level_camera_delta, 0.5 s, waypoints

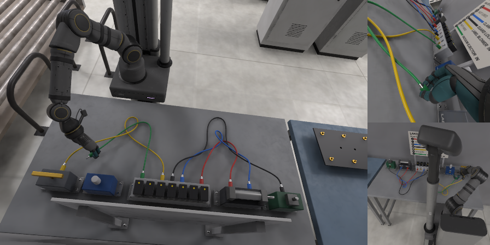R -293 778 300, -8 99 -11, 81 0 -58, 10, tips 13 27 104, 19 50 105, 4 50 105. Base. Camera 825, 9 85 52, 99 -11 0

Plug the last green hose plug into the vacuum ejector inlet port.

R562473487500442500490t502520492i499491496m500490495
